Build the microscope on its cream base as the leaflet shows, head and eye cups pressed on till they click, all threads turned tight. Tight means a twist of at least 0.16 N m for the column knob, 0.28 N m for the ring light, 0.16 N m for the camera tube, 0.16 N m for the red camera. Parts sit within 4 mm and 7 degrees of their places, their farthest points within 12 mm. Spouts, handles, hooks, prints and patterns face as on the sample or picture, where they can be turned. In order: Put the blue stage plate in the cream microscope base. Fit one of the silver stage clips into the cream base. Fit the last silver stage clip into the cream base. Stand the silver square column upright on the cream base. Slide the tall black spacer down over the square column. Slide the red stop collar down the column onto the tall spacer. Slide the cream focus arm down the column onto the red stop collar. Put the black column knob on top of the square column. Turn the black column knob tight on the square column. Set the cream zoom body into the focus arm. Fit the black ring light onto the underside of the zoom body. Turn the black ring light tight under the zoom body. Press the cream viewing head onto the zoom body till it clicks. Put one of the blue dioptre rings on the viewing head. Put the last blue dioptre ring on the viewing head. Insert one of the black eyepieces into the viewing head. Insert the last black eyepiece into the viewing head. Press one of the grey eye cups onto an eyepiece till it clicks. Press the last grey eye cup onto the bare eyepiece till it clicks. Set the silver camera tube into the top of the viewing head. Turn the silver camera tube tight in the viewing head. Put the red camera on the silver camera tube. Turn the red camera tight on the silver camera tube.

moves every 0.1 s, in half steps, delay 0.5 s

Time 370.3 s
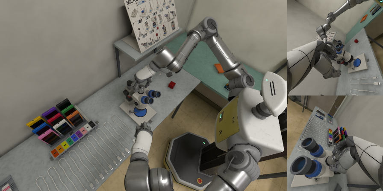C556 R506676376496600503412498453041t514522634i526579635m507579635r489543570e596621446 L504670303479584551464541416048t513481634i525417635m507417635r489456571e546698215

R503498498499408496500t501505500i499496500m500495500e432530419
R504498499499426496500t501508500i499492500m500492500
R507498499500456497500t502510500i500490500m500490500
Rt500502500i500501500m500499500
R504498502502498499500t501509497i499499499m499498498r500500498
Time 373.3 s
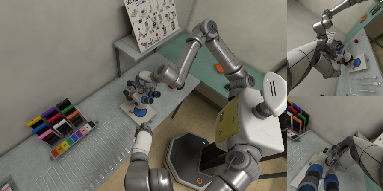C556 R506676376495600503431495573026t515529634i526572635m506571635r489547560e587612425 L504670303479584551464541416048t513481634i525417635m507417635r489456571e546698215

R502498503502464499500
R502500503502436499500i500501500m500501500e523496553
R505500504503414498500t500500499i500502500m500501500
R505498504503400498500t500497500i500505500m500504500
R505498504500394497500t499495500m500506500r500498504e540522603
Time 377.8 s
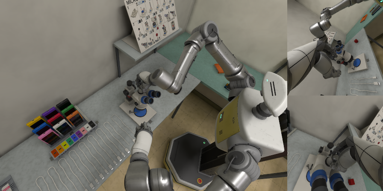C556 R505676376495600504448494585026t515528634i525571635m507570635r489547560e583610416 L504670303479584551464541416048t513481634i525417635m507417635r489456571e545698215

R502500503503420498500t500500499i500501500m500501500e527500568
R502498503502404499500t500498500i500503500m500503500
R504498502502398499500t499494500i500506500m500507500r500499503
R505498504500396497500r500499505e539528599
R504498502502394496500t500498500r500499506
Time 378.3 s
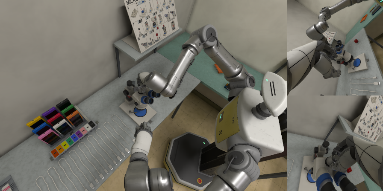C556 R505676376496600505469494595030t515526634i526573635m507572635r489547560e580610408 L504670303479584551464541416048t513481634i525417635m507417635r489456571e545698215

R504498502500394497500r500499506
R502498503500396497500r500499505e532540567
R502498503500396497500r500498504
R501496502499400498500
R500496503499402498500e477572526
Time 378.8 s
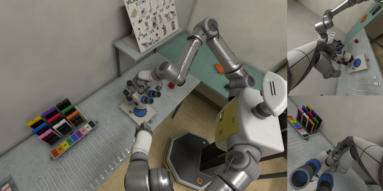C556 R505676376495600504410494543041t514521634i526578635m507578635r489546563e590613431 L504670303479584551464541417048t513481634i525417635m507417635r489456571e546698215

R500498503500402497500r500500501
R500500503502398496500
R503498500502394496500
R504498499501394494500i500499500m500499500
R505498496501404494500t501504500i500496500m500495500
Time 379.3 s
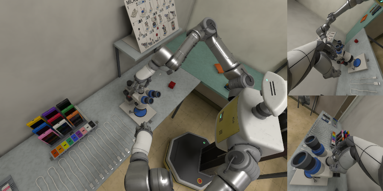C556 R506676376495600502413497450041t514522634i526579635m507579635r489544570e596623447 L504670303479584551464541416048t513481634i525417635m507417635r489456571e546698215

R505500496501420494500t501507500i500492500m500492500e436518415
R504500499502448496500t502510500i500490500m500490500
R506498501500478497500t501509500i500495500m500494500
Rt500500499i500498500m500499500
R505498504t501509498i499495499m500496498r500500498
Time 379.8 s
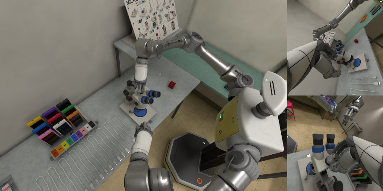C556 R505676377496600501499500400040t514522634i526578635m507579635r489544571e582641442 L504670303479584551464541416048t513481634i525417635m507417635r489456571e546698215

Rt501516495i498491497m500492496r500500497
R506498501500502500500t502521494i498488496m500490495r500500497
R506498501500522500500t502520494r500500497
R504496502498548501500t502521494i498488497m500490496r500500497
R505496504498574504500t502521494r500500497e548484564
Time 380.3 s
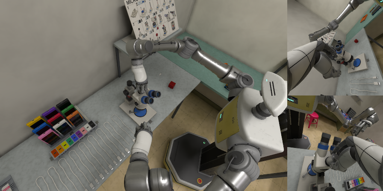C556 R505676376498600500530500405029t515527634i526573636m507572636r489544571e574643431 L504670303479584551464541416048t513481634i525417635m507417635r489456571e546698215

R505496504498594504500t502521494i498488497r500500497
R506498501495604504500t502521494r500501497e567454560
R506498501494606505500t502521494r500501497
R506498501496602505500t502521494r500501497
R504498499496598505500t502521494
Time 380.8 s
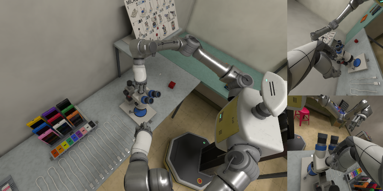C556 R505676376498600501506501400026t515529634i526571636m507570635r489544566e577643436 L504670303479584551464541417048t513481634i525417635m507417635r489456571e546698215

R504498499496598505500t502521494r500501498
R504498499496602505500t502522494m499490497
R504498499496604505500t502521494r499501499e481458449
R503498498496606505500t502521494
R502498499498606504500t502521494
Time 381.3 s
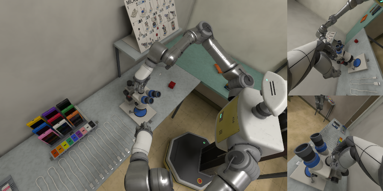C556 R505676376496600502423498436026t515529634i526571636m507570635r489545562e594629449 L504670303479584551464541417048t513481634i525417635m507417635r489456571e546698215

R502498499500606503500t502522494e452468403
R502498499500606503500t502522494
R503498500500606503500t502522494e451484391
R503498500500598503500t502522494
R503498500500584503500t501522494e464500411
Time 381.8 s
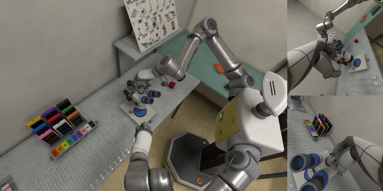C556 R506676376495600502402495517026t515529634i526571636m506570635r489546560e593617439 L504670303479584551464541416048t513481634i525417635m507417635r489456571e546698215

R503496500501558502500t501511497i499494498m500495498e477498429
R503496500502526499500t500499500i500499500m500499500
R501496502502492499500i500501500m500501500
R502498503502458499500
R504498502502430499500t500500499i500501500m500501500e525496562
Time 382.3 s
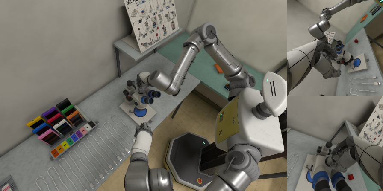C556 R506676376496600504464495593026t515528634i526571636m506570635r488546560e581611414 L504670303479584551464541416048t513481634i525417635m507417635r489456571e546698215

R504498502502408499500i500502500m500501500
R504498502502396499500t499496500i500505500m500505500r500500501e539512599
R504500502500394497500t499494500i500507499m500509499r500498505
R504500502500394497500m501507499r501497507
R504500502500392497500t500499500i500503500m501503500r501497507e540542590
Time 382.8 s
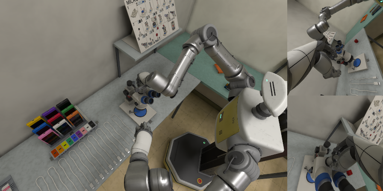C556 R505676376497600505461494592030t514526634i526572636m506572636r488546560e581610409 L504670303479584551464541417048t513481634i525417635m507417635r489456571e545698215

R504498505502394499500r501499506
R502496503502396499500t500502500
R502498503500400497500i500499500r500501503
R501498502500404497500
R500498503500406497500e467578516
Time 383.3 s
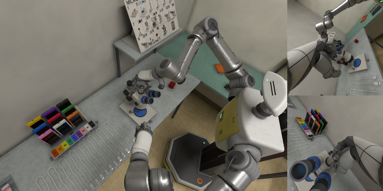C556 R505676376495600504405494531042t514521634i526579635m506579635r489544564e591614434 L504670303479584551464541417048t513481634i525417635m507417635r489456571e546698215

R501498502499402496500
R501500502501396494500
R503498500501392494500
R503498498501394494500t500501500i500498500m500498500e422544419
R505498496501408494500t501504501i500494500m500494500
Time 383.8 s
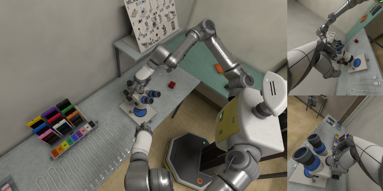C556 R505676376495600503425498433041t514522634i526579635m507579635r490544571e596624448 L504670303479584551464541416048t513481634i525417635m507417635r489456571e546698215

R506498498502428496500t501508501i500491500m500491500
R507500499500460497500t502510500i500495500
Rt501505500i500499500m500494500
Rt500505498i499497499m500498499
R504498502t501514496i499492498m499494497r500500497
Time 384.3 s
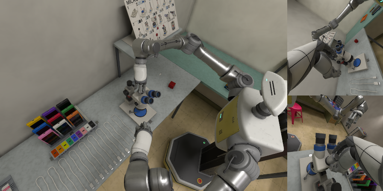C556 R505676377496600500502500400040t514522634i526579635m507579635r489544571e580642439 L504670303479584550464541416048t513481634i525417635m507417635r489456571e546698215

Rt502521494i498489497m499491496
R504498502500506500500t502527491i498486496m499488495r500500497
R506498501500532500500t503532488i498484495m500485494r500500497e519494528
R504498502500560503500t503533488i498483495r500500497
R505496504498584504500t503533488m500485494r500500497
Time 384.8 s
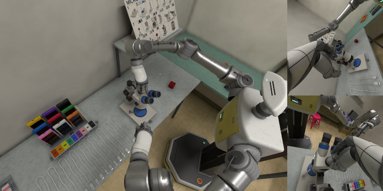C556 R505676376498600500535500406028t515528634i526572636m507572636r489544571e573644429 L504670303479584551464541416048t513481634i525417635m507417635r489456571e546698215

R507498502495600504500t503533488r500500497e568466574
R506498501495606504500t503533487i497483494r500501497
R506498501496604505500t503533487r500501497
R504498499496602505500t503533487
R504498499495598504500t503533487r500501498
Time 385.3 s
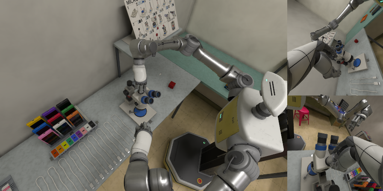C556 R505676376498600501505501400025t515530634i527571635m507571635r490544566e577642436 L504670303479584551464541417048t513481634i525417635m507417635r489456571e546698215

R504498499496598505500t503533487
R504498499496600505500t503533487r499501499e495454464
R503498498496602505500t503533487r499501499
R502498499498606504500t503533487
R502498499498608504500t503533487e456464410
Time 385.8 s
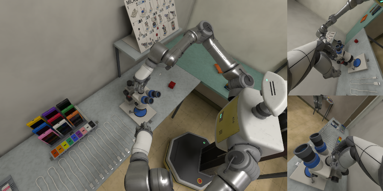C556 R505676376496600502427498432025t515530634i527571635m507571635r489545562e594628449 L504670303479584551464541417048t513481634i525417635m507417635r489456571e546698215

R502498499500604503500t503533487
R502498499500580503500t503533487
R501498502501552502500t503533487
R502498503501538502500t503533487
R502498503501532502500t503533488e482494461
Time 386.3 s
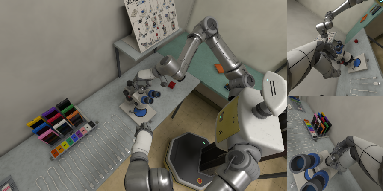C556 R506676376495600502404495528025t515530634i527571635m507571635r489546560e593616438 L504670303479584551464541416048t513481634i525417635m507417635r489456571e546698215

R501498502501532502500t503533488
R501498502500532500500t503533487
R501498502500532500500t503533487
R502498503500532503500t503533487
R501498502500524503500t503533487i495483494
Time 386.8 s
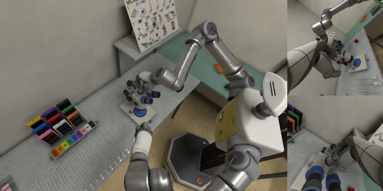C556 R506676376495600504435494576025t515530634i528571635m507570635r488546560e585611422 L504670303479584551464541416048t513481634i525417635m507417635r489456571e545698215

R501498502500512500500t503533487i495482494m499488495
Rt503533487m499489495
Rt503533487
Rt503528490i496484495m499491496
R501498502500498500500t501512497i498493498m500496498
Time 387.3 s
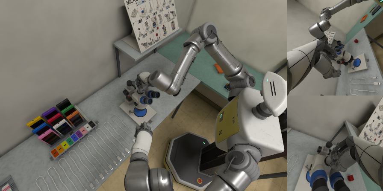C556 R506676376496600505457494590024t515530634i528571635m507568634r488546560e582611414 L504670303479584551464541416048t513481634i525417635m507417635r489456571e546698215

R501496502500494500500t500499500i501500500m501500500
R501496502500496500500i500501500m501501500
Rm500501500
R503490500t500501500i499501500m500502500
R503480500t500500499i500502500m500503500
R504468502500498500500t499496499i500506500m500507500r500499502
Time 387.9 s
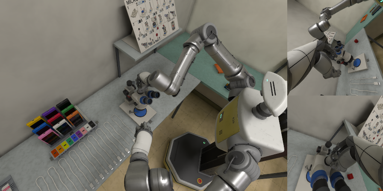C556 R506676376496600505458494590024t515529634i528572635m506568634r488546560e581611413 L504670303479584551464541416048t513481634i525417635m507417635r489456571e546698215

R506458505498496501500t500500499i499502500m500504500r500498505
R511468511496490501500t500498500i499503500m500505501r501498506e519488518
R516486521492482499500t499496501i499505500m500506501r501499506e522496538
R519506531489474499500t499493500i499509500m500509500r500499506e525510564
R521520537486468498500t498491500i499511500m500510500e529520579
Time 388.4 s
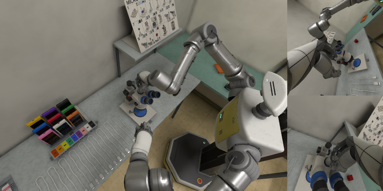C556 R505674376496600505456494590030t514526634i528573635m507571635r488546560e582610414 L504670303479584551464541416048t513481634i525417635m507417635r489456571e546698215

R524528540485464497500t499492500m500508500
R525530539486464495500t499495500r500500501
R525532539488464497500i500501500
R527534538489464496500
R529536541489464496500r500500501
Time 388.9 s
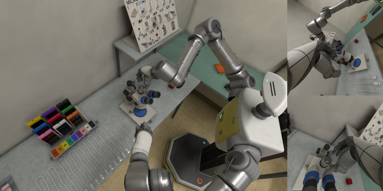C556 R507668379496600500447498585042t514522634i527580635m507579635r489544567e588608422 L504670303479584551464541417048t513481634i525417635m507417635r489456571e545698215

R530540542489464496500
R532542544492464496500
R533544543493462498500e543536552
R535546541493462498500
R538548542494462499500
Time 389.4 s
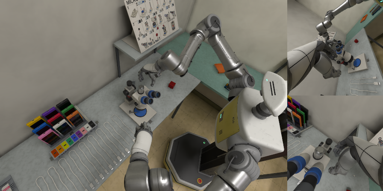C556 R514678389502599487420509560060t512513634i526589635m507588635r489543571e598616444 L504670303479584551464541417048t513481634i525417635m507417635r489456571e546698215

R540552545497462502500
R541552546498464504500
R541552546498464504500
R543550548498462504500
R544548547499462506500
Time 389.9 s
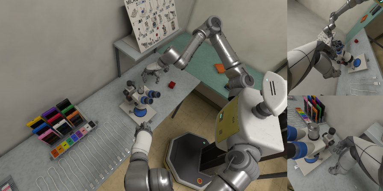C556 R523690400511598483405515527060t512513634i526589635m507588635r489543572e611626460 L504670303479584551464541417048t513481634i525417635m507417635r489456571e546698215

R546544546501462504500
R547538544501462504500e545512516
R548536542501462504500
R551534539504464505500
R555534538504464505500
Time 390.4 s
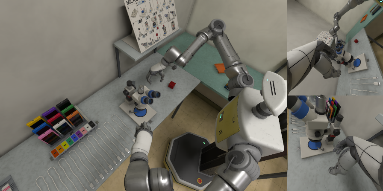C556 R533704413513598485401512492060t512513634i526589635m507588635r489543572e626637471 L504670303479584551464541417048t513481634i525417635m507417635r489456571e546698215

R561534536502462506500
R564534536503462508500
R567536534505462509500
R570538531503462510500
R572538530501464512500
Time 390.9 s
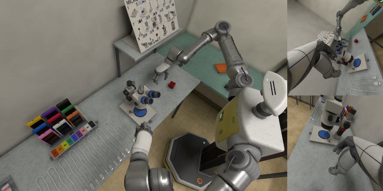C556 R544714423513599490408508461060t512513634i526589635m507588635r489543572e640641476 L504670303479584551464541416048t513481634i525417635m507417635r489456571e546698215

R568536528501468512500
R556528523499476508500
R539518515499482506500
R521510507
hold
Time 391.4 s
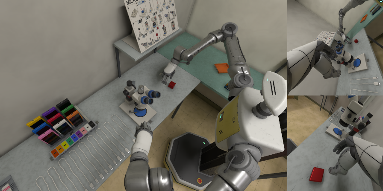C556 R563726434506600498429503430060t512513634i526589635m507588635r489543572e655644478 L504670304479584551464541416048t513481634i525417635m507417635r489456571e546698215

hold
hold
hold
hold
hold
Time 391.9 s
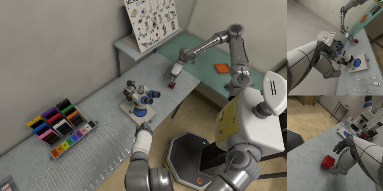C556 R575732440499600498444498417060t512513634i526589635m507588635r489543572e665646478 L504670304479584551464541416048t513481634i525417635m507417635r489456571e546698215

R500498497
hold
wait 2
R502508499
R502518499500498503500
R500530497
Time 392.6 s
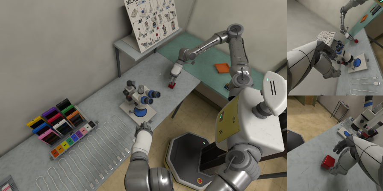C556 R575733439499600498444498417060t512513634i526589635m507588635r489543572e664646478 L504670304479584551464541416048t513481634i525417635m507417635r489456571e546698215

R502536496t500502500i500498500m500498500
R502536496t501505500i500495500m500495500e480510503
R502530499t501509500i500492500m500491500e478506502
R502518499t502510500i500490500m500490500e486504501
R502508499t502510500i500489500m500489500e491506502
R502504499t500498500i500495500m499500500
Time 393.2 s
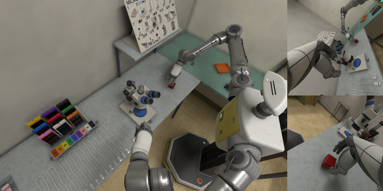C556 R574736439498600498445497417060t512513634i526589635m507588635r489543572e663647478 L504670304479584551464541416048t513481634i525417635m507417635r489456571e546698215

Rt500504499i499499499m499498499r500500499
R503502500t501512498i499496499m500495498r500500497
Rt502521496i499493498m500491497
Rt501521496i499491498r500500497
Rt501521496i499490498m500489497r500500497
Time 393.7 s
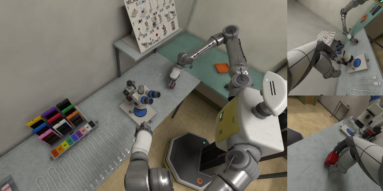C556 R574743439498600498445497417043t514520634i526579636m507579636r489543572e660649479 L504670304479584551464541416048t513481634i525417635m507417635r489456571e546698215

Rt501520496r500500497
R502494499t501520496r500500497
R502484499t501520495r500501497
R498468497t501520495r500501497
R492450493t501520495r500501497
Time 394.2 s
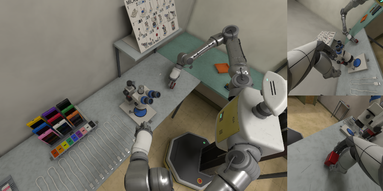C556 R574744439498600498445497417041t514521634i526579635m507579635r489544569e660649479 L504670304479584551464541416048t513481634i525417635m507417635r489456571e546698215

R481434485t501520496r500501497
R469426476500502500500t501520496
R454424467500504500500t501520496r500501499
R445426459498504501500t501520496r500501499
R440430456498504501500t501520496
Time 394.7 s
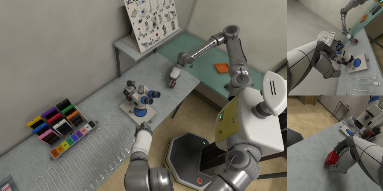C556 R574741439498600498445497417041t514521634i526578635m507578635r489544564e661648479 L504670304479584551464541416048t513481634i525417635m507417635r489456571e546698215

R438432452498504501500t501520496e439482494
R437434448498504501500t501521496m499490497e434478490
R439438444500504503500t501521496e435478488
R440438446498506504500t501520495
R441436447496504505500t501520495
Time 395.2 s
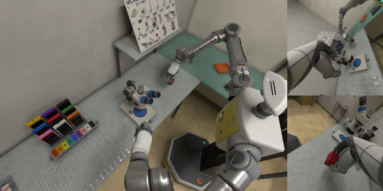C556 R564722432498600498443497418041t514521634i526578635m507578635r489546560e657644478 L504670304479584550464541416048t513481634i525417635m507417635r489456571e546698215

R446432451495504504500t501520495
R452424454495504504500t501520496
R457418458496502505500t501520496
R459414461496502505500t501520496e456470476
R459414461t501520496e455466472
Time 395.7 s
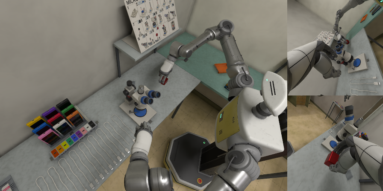C556 R546705418497600497440496420041t514521634i526578635m507578635r489546560e640638475 L504670304479584550464541416048t513481634i525417635m507417635r489456571e546698215

R460414458497502502500t501520496e453468468
R457420455498504501500t501520495e450470465
R455424452501506502500t501521495e444468460
R450430443502506503500t501521496e439466451
R448440437504506502500t501520496e436466444
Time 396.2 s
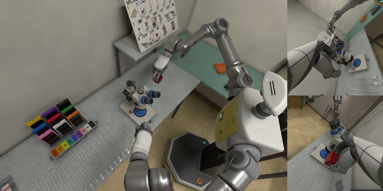C556 R533684406494600494438491422041t514521634i526578635m507578635r489546560e628632470 L504670304479584551464541416048t513481634i525417635m507417635r489456571e546698215

R447456429504506499500t501520496e431468437
R449470428507508499500t501520495
R456490438507508499500t500520495
R469504453506506501500t500520495
R483510475503502500500t500520496
